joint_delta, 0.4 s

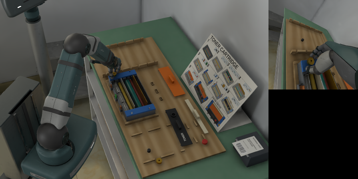R joints -94 43 99 1 5, 2 621 79, -5 0 -100, 0 100 0, 36, tips 15 21 124, 24 72 125, 6 72 125. Torso joints 674. Base. Camera 675 -641 1386, -29 65 -71, 92 40 0

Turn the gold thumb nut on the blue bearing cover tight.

R491499498498358501t500500500i500500500m500500500
